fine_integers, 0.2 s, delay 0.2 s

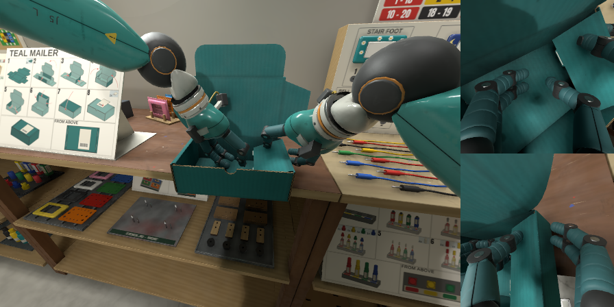R 541 -92 895, 71 23 -67, -10 -91 -41, 41, tips 0 -30 145, 12 28 147, -12 28 147. L 533 12 869, 22 -47 -85, -57 -77 27, 24, tips 0 21 145, 12 -20 147, -12 -20 146. Base. Head 3 29. Camera 198 4 1070, 88 4 -48, 5 -100 0
54104,-9248,89496,-25674,3512,-10358,4100,0,-3024,14542,1151,2796,14660,-1152,2776,14689,53320,1217,86938,25841,-7522,5025,2417,0,2105,14521,1151,-2023,14680,-1152,-2021,14648,0,0,0,493,5001

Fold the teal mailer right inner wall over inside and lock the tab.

54324,-9024,88102,-27694,2580,-10610,3883,0,-2795,14602,1152,2856,14652,-1152,2791,14641,53136,1399,86169,25877,-7475,4872,3057,0,2080,14500,1151,-2069,14713,-1151,-3259,15015,-1,-19,-1,487,4997
